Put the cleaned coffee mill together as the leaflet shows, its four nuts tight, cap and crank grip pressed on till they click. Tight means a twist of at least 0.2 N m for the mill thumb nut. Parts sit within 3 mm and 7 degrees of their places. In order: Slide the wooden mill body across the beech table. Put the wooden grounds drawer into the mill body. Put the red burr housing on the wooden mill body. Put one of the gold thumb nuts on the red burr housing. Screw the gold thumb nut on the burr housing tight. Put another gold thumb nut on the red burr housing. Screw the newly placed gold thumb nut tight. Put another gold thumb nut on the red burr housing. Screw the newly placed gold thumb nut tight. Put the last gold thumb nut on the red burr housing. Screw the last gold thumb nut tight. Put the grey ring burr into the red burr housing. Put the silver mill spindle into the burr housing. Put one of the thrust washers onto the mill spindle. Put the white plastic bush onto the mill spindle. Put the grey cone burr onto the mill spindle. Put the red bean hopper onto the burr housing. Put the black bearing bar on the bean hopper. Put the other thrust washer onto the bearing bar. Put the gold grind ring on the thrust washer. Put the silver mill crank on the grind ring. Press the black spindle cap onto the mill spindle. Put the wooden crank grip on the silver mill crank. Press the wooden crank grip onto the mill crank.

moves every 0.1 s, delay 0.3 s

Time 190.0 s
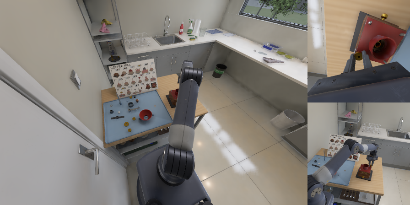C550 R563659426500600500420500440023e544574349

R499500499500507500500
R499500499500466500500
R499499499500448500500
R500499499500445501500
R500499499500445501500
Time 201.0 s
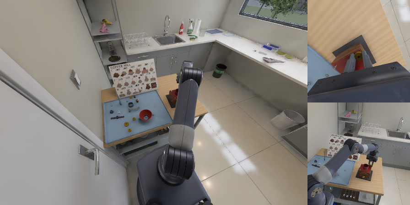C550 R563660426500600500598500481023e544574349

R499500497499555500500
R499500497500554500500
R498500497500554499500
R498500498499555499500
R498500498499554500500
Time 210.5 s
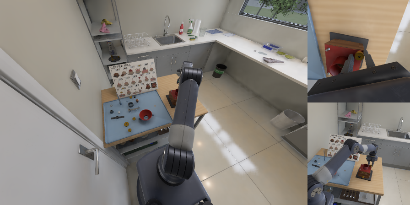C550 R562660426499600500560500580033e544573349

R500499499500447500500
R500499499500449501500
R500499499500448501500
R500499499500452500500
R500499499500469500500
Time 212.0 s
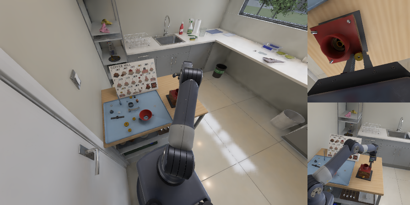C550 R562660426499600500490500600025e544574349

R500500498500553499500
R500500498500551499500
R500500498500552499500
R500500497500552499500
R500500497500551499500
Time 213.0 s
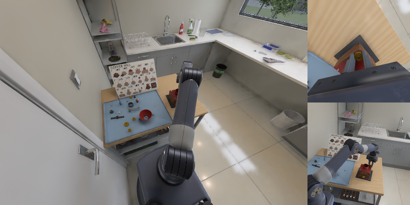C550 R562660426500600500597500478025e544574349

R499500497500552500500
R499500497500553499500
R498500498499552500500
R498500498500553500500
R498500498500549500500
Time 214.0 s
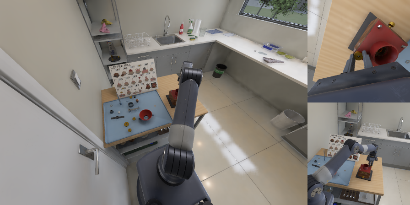C550 R562660426500600500463500407025e544574349

hold
R500499499500502500500
R500499499500517500500
R500499499500533500500
R500499499500540500500
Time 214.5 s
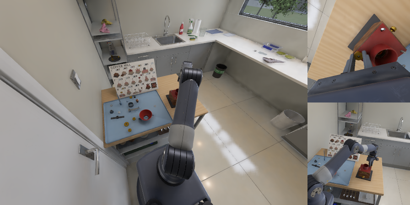C550 R562660426500600500467500405024e544574349

R500499498500538500500
R500499498500525500500
hold
R499499499500503500500
hold
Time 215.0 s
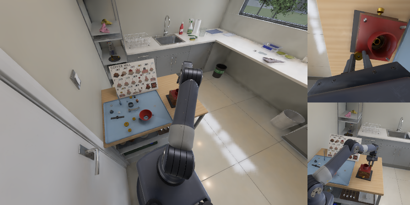C550 R562660426499600500421499439023e544574349

hold
R500499499500501500515
hold
hold
hold
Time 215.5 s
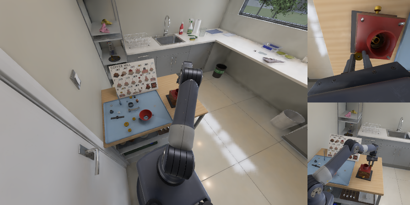C550 R562660426499600500420499441025e544574349

R500497499
R500485499
R497473497
R485468489500495500500
R470472480500489500504
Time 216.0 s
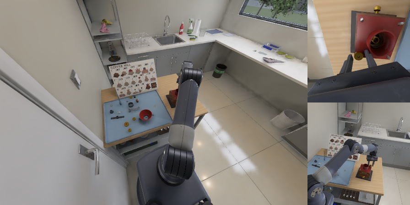C550 R562658426499600500419499441038e544573349

R457482471500485500500
R449493466500483500500
R446500464500483500500
R445503463500482500500
R446507463500482500500
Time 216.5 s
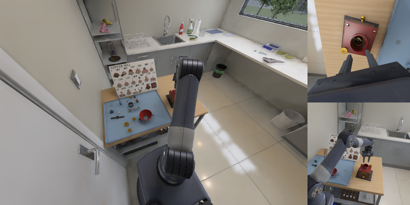C550 R545647414500600500433500426042e535555338

R445510463499482500500
R447511465499483500500
R448512465500483501500
R448512464500483501500
R447512464499483501500
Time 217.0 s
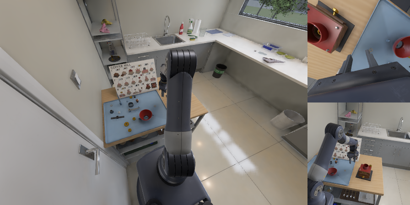C550 R518651396501600500459500409042e523545329

R447512465499483500500
R447511465500483500500
R447511464500483501500
R447513464500483501500
R452516468500484501500
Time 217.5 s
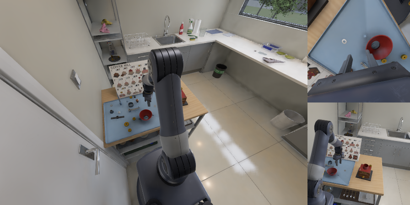C550 R486659375501600500494500400042e506541320

R458519471499486501500
R470518479499489500500
R482515487500493500500
R492508495500496501500
R498502498
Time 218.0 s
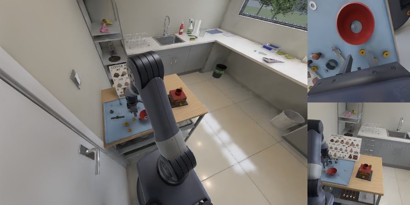C550 R462668358501600500522500402042e492544317

hold
R501499500
hold
hold
R501500501
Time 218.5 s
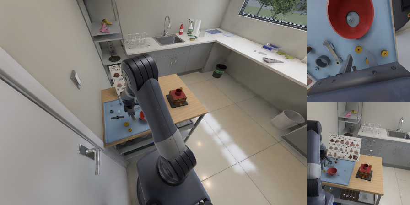C550 R460670357500600500525500403042e490545317

R502500501
hold
hold
hold
hold
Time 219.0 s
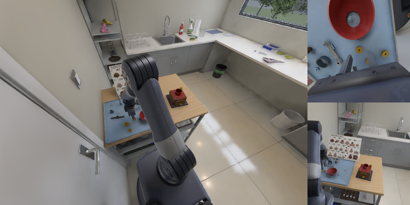C550 R460670357500600500525500403042e490545317

hold
hold
hold
hold
R501509499
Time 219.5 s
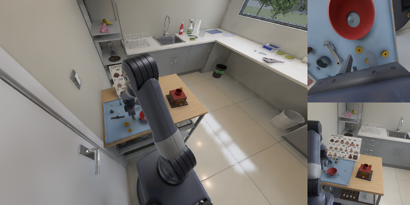C550 R460670357500600500525500403042e490545317

R501518498500501500500
R500521498
R500519498
R501515499
R501510500
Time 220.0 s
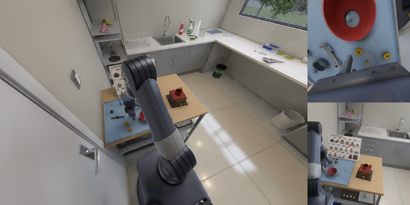C550 R460676357500600500524500403042e488548320

R501506500
hold
hold
R501499499501500500471
hold
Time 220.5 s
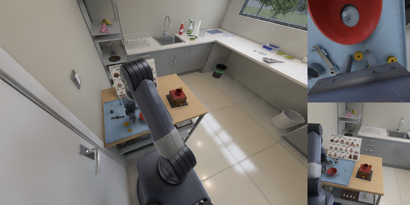C550 R460682357500600500524500403042e486552323

hold
hold
hold
hold
hold
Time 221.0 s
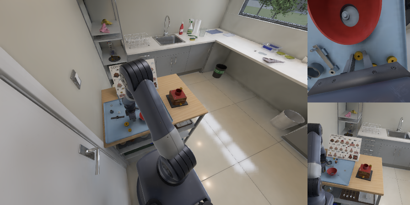C550 R460682357500600501524500403025e485551322

hold
R503490501500492501500
R505479502500483501500
R510468504500472500500
R516464506499464499500
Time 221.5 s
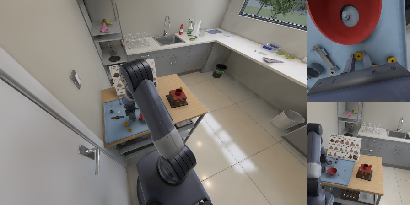C550 R460680357500600500529500404025e487550322

R525467511499460500500
R533475515499459500500
R539483518500457500500
R541489519500457500500
R542492519500457500500
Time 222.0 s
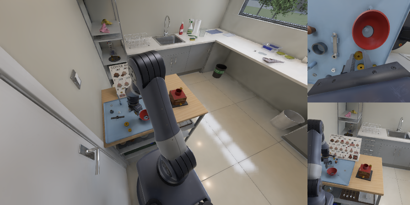C550 R471664362499600500582500443025e498541316

R542492520500457500500
R542492519500458500500
R542493519500457500500
R541493519500458499500
R541493519500458499500
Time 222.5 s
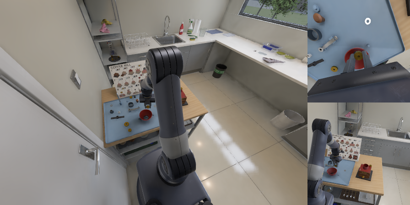C550 R493659373499600500598501520025e510539319

R542492518500457500500
R542492519500457500500
R542492519500457500500
R542493519500456500500
R541493519500457500500
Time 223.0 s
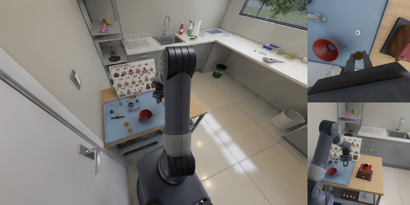C550 R515655383499600499553501585025e521540323

R541492519501458500500
R539493517501461500500
R535493515500464500500
R527495511500472500500
R516497507500482500500
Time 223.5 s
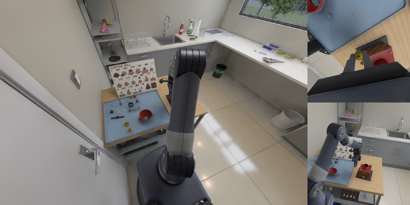C550 R538651394499600500476500597025e531544327

R508498503500491500500
hold
hold
hold
hold
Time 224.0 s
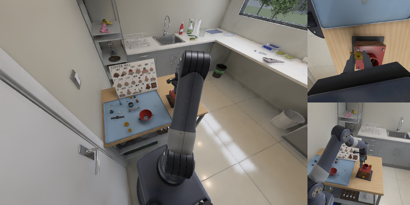C550 R546650398499600499448500585025e535546329

hold
R499499499
hold
R499499499
hold
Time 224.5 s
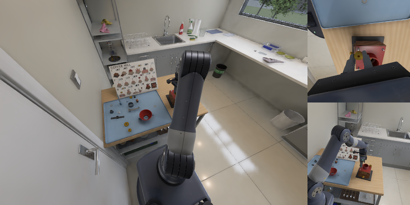C550 R546650398499600499448500586025e535546329

hold
hold
hold
hold
hold
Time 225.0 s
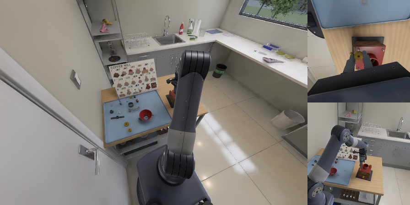C550 R546650398499600499448500586025e535546329

hold
R501506499
R502513498
R502515498501500500500
R501511499
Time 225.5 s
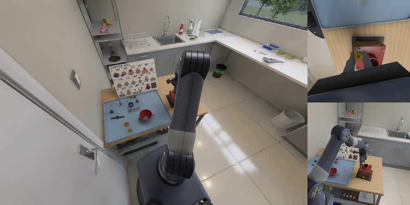C550 R546651398499600499448500586025e535547330

R501506499
hold
R500499499
hold
hold
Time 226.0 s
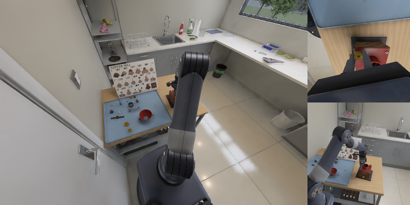C550 R547656398499600500448500586025e536548332

R500501499
R500503499
R500505500
R500504500
R500504499
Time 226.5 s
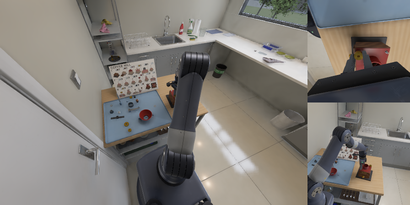C550 R547657398500600500448500586025e536548332

R500504499
hold
hold
hold
R500499499500522500500
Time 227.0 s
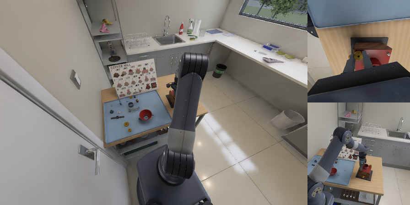C550 R546659398499600500448500586025e536550333

R500499499500544500500
R500499499500552499500
R500499500500552499500
R500499500500553500500
R500499500500552500500
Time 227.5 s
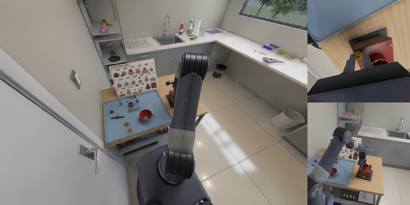C550 R546659398500600500498500600025e536550333

R500499500500553500500
R500499500500553500500
R501499501500554500500
R501499501500553500500
R501499501500553500500
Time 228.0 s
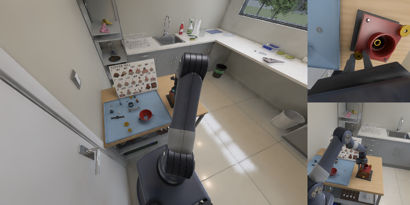C550 R546660398499600500583501555025e536550333

R501499501500552499500
R501499501500552499500
R501499501501552499500
R502499501501552499500
R502499501501553499500
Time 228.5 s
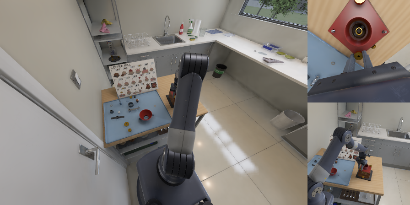C550 R546660398499600499591501459025e536550333

R501499500500553500500
R501499499500553500500
R501499500500553499500
R501499500500553499500
R501499500500554499500
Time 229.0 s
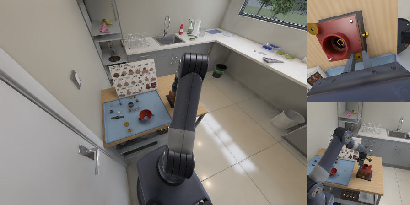C550 R546660398499600500515500401023e536550333

R501499500500552499500
R501499500500552499500
R501499500500553499500
R501499501500552499500
R501500501500545499510
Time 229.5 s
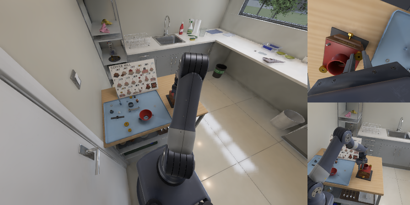C550 R546660398499600500424499435023e536549333

R501500501500507500500
R501500501500467500500
R500500499500449500500
R500499499500446500500
R500499499500445500500
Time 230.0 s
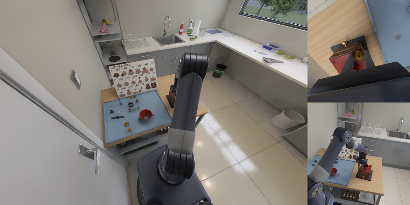C550 R546660398499600500407499462033e536550333

R500499499500445501500
R500499499500446501500
R500499499501445501500
R500500499501445500500
R500500499500446500500
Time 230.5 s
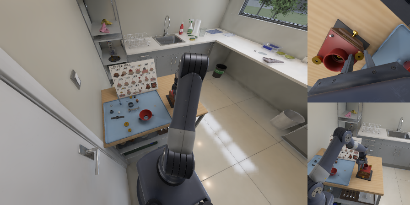C550 R546660398499600500484500401033e536550333

R499499499500445500500
R500499499500446501500
R500499499500445500500
R500500499500445500500
R500500499500445500500
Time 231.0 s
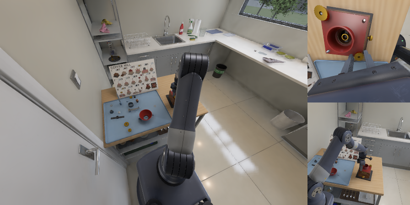C550 R546660398499600500577501437033e536550333

R500499499500446500500
R500499499500447500500
R500499499500446501500
R500500499500446501500
R500500499500446500500
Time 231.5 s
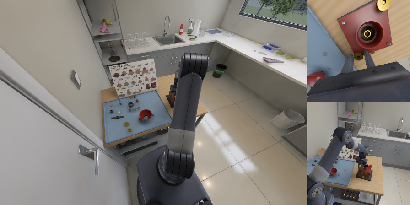C550 R546660398500600500594500535033e536550333

R500499499500446500500
R500499499500446500500
R500499499500445500500
R500499499500445500500
R500499500500446501500
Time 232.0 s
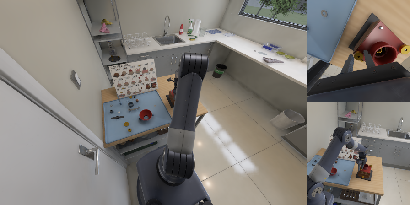C550 R546660398499600499528501596033e536550333

R500500500500446501500
R500500499501446501500
R500499499501449500500
R500499499500469500500
R500500499500489500500
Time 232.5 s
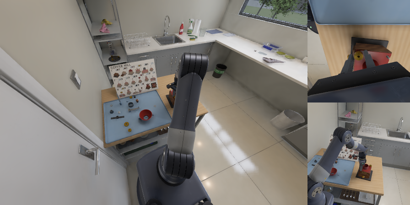C550 R546660398499600500424500565033e536550333

hold
hold
R500499499500524500480
R500499499500547500500
R500499499500554500500
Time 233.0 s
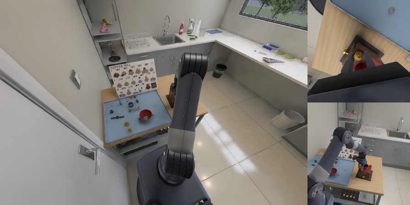C550 R546660398500600500409500541033e536550333

R500499499500554500500
R500499499500556500500
R500499499500555499500
R500499499500554499500
R500499499500555500500
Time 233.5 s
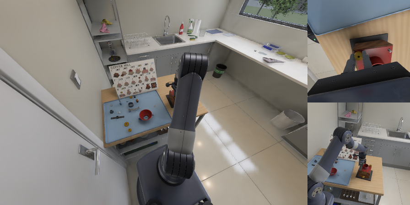C550 R546660398499600500472500596023e536550333

R500499499500555500500
R500499499499554500500
R500500499499554500500
R500500499500554499500
R500500499500554499500
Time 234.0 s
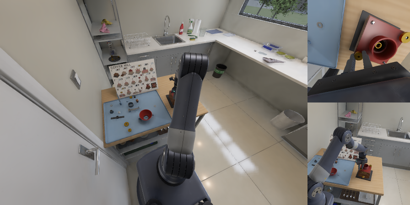C550 R546660398499600500576501565023e536550333

R500500499500554500500
R500500499500554500500
R500500499499555500500
R500500499499555500500
R500500499500555499500
